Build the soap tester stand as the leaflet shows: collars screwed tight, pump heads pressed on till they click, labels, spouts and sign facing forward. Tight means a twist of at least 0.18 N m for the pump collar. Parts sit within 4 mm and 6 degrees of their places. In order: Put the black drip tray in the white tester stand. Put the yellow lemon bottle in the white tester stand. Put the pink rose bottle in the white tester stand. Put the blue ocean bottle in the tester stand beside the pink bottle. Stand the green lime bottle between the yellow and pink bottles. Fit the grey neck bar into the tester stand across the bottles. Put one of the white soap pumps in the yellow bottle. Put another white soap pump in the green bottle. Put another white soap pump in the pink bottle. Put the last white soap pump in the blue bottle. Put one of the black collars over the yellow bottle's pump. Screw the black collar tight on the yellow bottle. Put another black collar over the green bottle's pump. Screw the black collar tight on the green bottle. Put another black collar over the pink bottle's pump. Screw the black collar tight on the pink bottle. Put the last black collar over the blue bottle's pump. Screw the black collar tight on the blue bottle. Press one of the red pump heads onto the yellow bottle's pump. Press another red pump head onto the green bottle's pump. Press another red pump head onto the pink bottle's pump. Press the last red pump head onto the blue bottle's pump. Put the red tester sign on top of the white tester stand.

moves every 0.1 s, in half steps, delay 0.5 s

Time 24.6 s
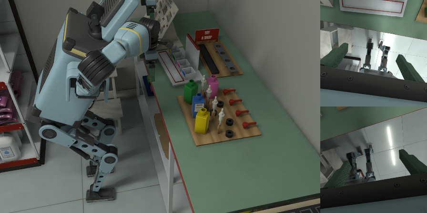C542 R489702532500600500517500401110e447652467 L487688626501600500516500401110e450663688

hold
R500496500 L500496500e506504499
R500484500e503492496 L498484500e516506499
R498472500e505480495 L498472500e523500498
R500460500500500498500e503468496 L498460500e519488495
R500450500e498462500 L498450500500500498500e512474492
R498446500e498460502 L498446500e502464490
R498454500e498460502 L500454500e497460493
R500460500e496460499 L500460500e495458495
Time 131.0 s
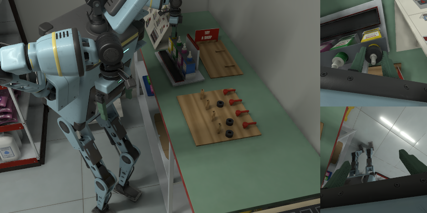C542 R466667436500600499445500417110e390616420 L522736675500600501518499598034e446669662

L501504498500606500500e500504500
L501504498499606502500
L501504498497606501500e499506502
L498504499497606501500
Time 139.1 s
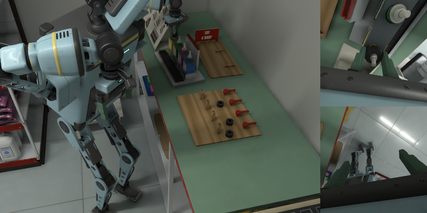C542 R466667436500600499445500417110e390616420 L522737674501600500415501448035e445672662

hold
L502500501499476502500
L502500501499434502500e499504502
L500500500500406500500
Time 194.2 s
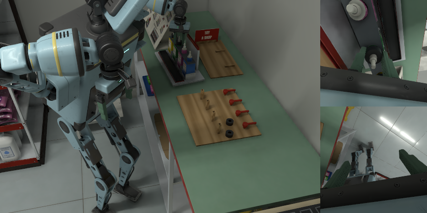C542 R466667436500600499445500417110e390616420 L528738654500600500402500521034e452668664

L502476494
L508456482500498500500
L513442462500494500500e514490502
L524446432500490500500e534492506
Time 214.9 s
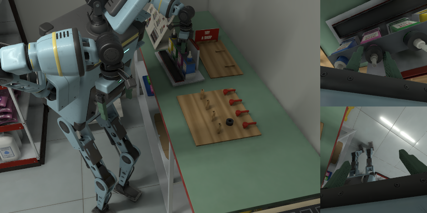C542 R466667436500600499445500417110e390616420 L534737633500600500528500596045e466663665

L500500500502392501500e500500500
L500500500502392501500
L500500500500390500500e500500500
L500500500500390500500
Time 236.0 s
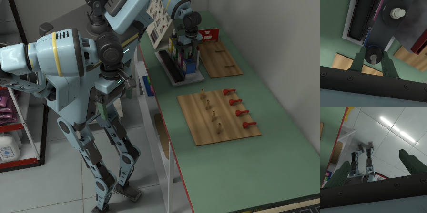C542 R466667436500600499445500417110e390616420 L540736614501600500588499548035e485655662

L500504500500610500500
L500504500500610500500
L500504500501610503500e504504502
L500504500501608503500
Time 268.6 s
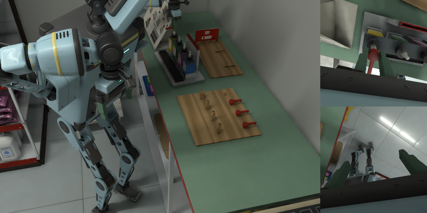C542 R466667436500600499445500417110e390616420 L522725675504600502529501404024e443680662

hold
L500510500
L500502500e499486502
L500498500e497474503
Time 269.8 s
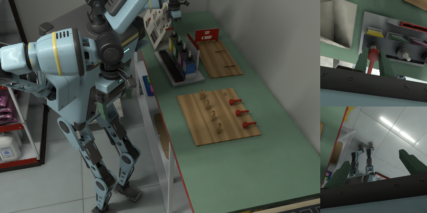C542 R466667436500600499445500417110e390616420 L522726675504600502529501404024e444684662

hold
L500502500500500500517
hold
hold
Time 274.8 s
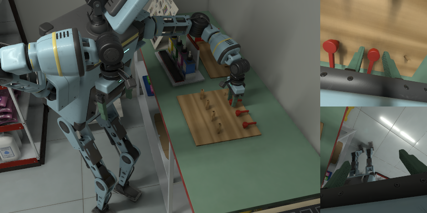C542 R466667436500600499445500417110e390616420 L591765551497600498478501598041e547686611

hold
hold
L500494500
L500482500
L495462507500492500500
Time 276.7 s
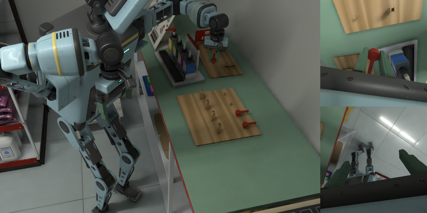C542 R466667436500600500445500417110e390616420 L566724591500600499401501510024e517675651

L430498612501398498500e375492509
L434500607500402500500e388502499
L439500600498408499500e402504492
L449502581501426498500e422504489
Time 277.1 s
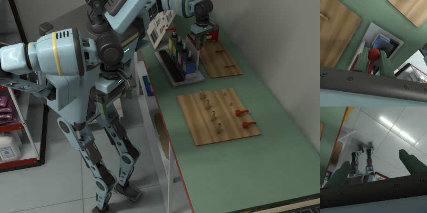C542 R466668436500600500445500417110e391616420 L551719616501600500423501437024e491679663

L467500553501452498500e454502492
L483500530500474500500e478500495
hold
hold
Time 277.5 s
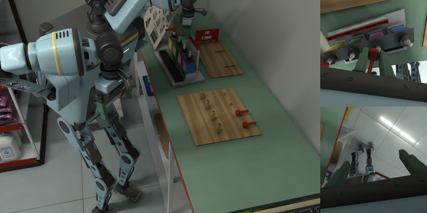C542 R466667436500600499445500417110e390616420 L536719641503600501489501401024e463678666

hold
L498500499500500500500
L498502499
L499508502
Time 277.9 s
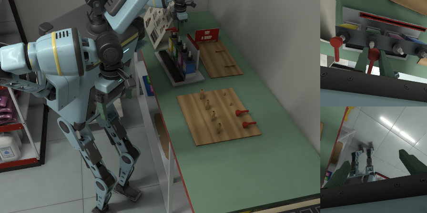C542 R466667436500600499445500417110e390616420 L528719654503600501529500404024e451679664

L499516502
L499526502
L500526500
L500520500
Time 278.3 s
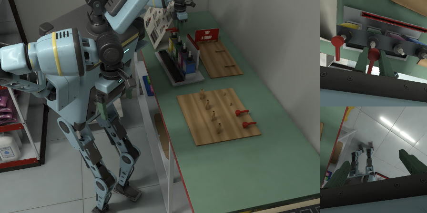C542 R466667436500600499445500417110e390616420 L528719654503600501530500405024e451679664

L500510500
hold
L500504500
hold
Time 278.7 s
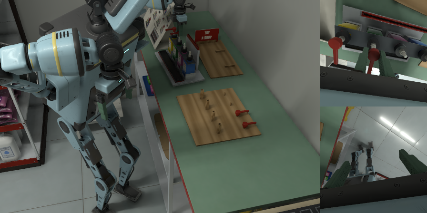C542 R466667436500600499445500417110e390616420 L528723654503600501530500405024e450679664

hold
L500508500
L500514500
L500516500
L500518500
L500520500e500512500
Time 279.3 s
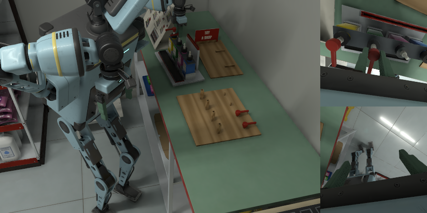C542 R466667436500600499445500417110e390616420 L528725654503600501530500405024e450680664

L500522500
hold
hold
L500510500
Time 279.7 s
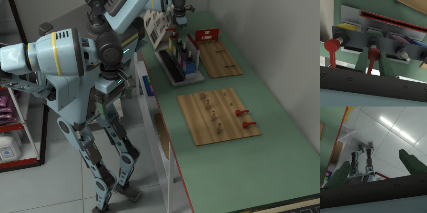C542 R466667436500600499445500417110e390616420 L528726654504600501530500405024e450680664

L500504500
L500498500
L500494500
hold
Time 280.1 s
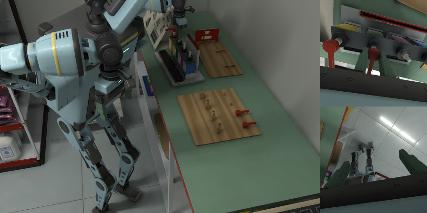C542 R466668436500600500445500417110e390616420 L528727654504600502530500405024e449681664

hold
L500498500
hold
hold
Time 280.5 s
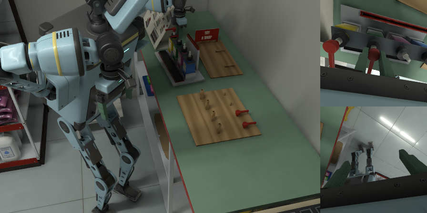C542 R466667436500600499445500417110e390616420 L528727654503600501530500405024e450681664

L500504500
L500508500
L500506500
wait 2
L500504500500500500517
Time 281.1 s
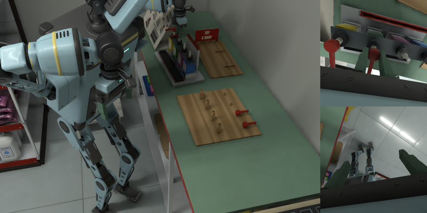C542 R466667436500600499445500417110e390616420 L528727654503600501530500405024e450680664

hold
hold
hold
L501490498500502500500
L502474496
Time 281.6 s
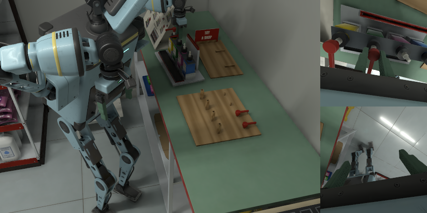C542 R466667436500600499445500417110e390616420 L528727654503600501530500405024e450681664

L508466486500510500500e512494503
L519468469502524501500e530496506
L532478444501544503500e550494510
L546490420501562503500e573494511
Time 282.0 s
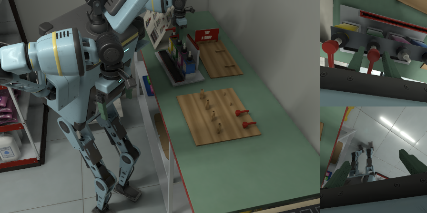C542 R466667436500600499445500417110e390616420 L528728654503600501530500405041e449681664

L556500402499572502500e589494509
L558502396499576502500e605494502
L559506394501580503500e612494496
L559512394499580502500e619494484
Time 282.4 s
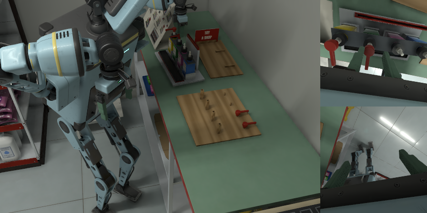C542 R466668436500600499445500417110e391616420 L530722651503600501521501402041e453679664

L559520394499580502500e618494475
L559526394497580501500e616494466
L559536394497580501500
L559542394497578501500
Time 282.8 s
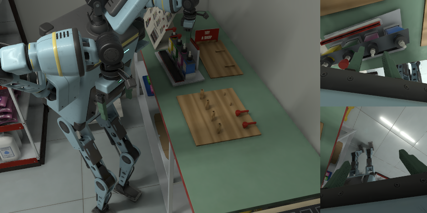C542 R466667436500600499445500417110e390616420 L541720630502600501469501405041e472678666

L559544393498578499500
L559548393498580499500
L559550394497580501500
L561550395497580501500
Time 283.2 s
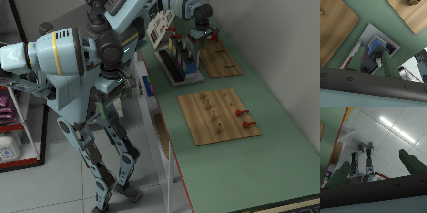C542 R466667436500600499445500417110e390616420 L554725607500600500419500441041e498676661

L561548395496580498500e581510404
L561548395496580498500
L562544396496578498500
L561544395496578498500
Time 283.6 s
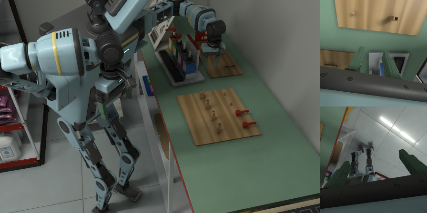C542 R466667436500600499445500417110e390616420 L566734583499600500400499498041e523676647

L559538399496576498500
L554530410496568498500
L544520430496554498500e519510413
L530514454498536499500
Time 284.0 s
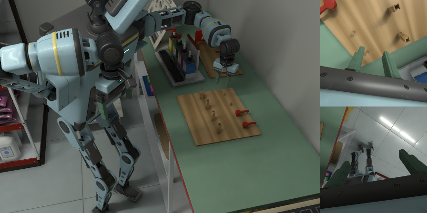C542 R466667436500600499445500417110e390616420 L579745559497600499417498556041e541679626

L518506477498520499500
L507504494
hold
hold
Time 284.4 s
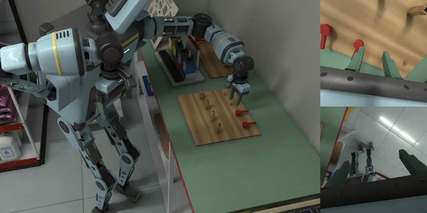C542 R466667436500600499445500417110e390616420 L591754537496600499461500592041e550685601

hold
L499508502
L497518503501498498500
L497532503
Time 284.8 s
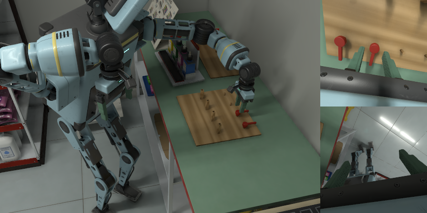C542 R466667436500600499445500417110e390616420 L595756530496600498479501598041e552685592

L499540502
L500536500
L501524498
L500512500
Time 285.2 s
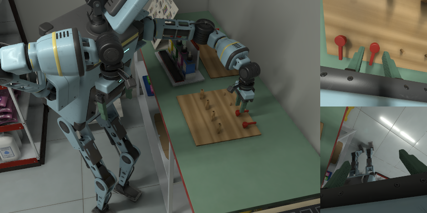C542 R466667436500600499445500417110e390616420 L595756530496600498478501598041e552686592

hold
hold
L502500501500500500460
hold
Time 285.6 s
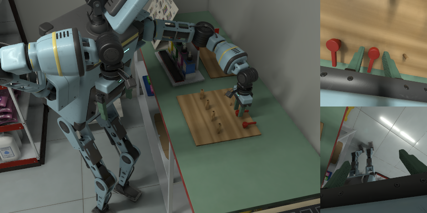C542 R466667436500600499445500417110e390616420 L595764531497600498478501597041e551689591

hold
hold
hold
hold
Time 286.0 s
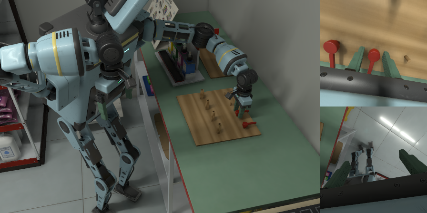C542 R466667436500600499445500417110e390616420 L595765531497600498478501597041e551690591

L498494499
L498482499
L495462507500494500500
L487440521500480500500
L473422545502460501500e491458570
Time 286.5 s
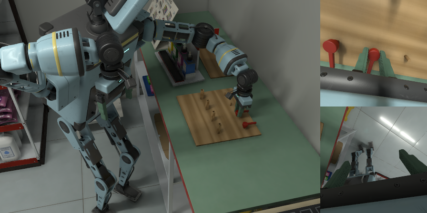C542 R466667436500600499445500417110e390616420 L595765531497600499478501597024e551690591

L457416573502434501500e482452596
L443414596502414501500
L433414609504404502500
L433412611504400502500
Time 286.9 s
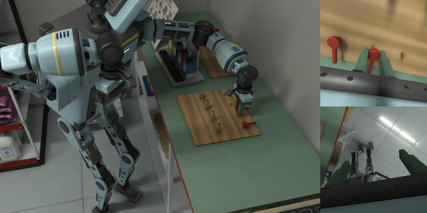C542 R466667436500600499445500417110e390616420 L594759532497600498474501597024e551688593

L432412613504398502500
L432424613503398503500
L432442613502396501500
L431462614502396501500
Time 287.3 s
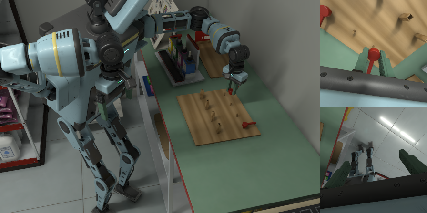C542 R466668436500600500445500417110e390616420 L584741549499600498429501570024e547679613

L431482614502398501500
L431496614502398501500e388518573
L431500614502396501500
L432500613500396500500
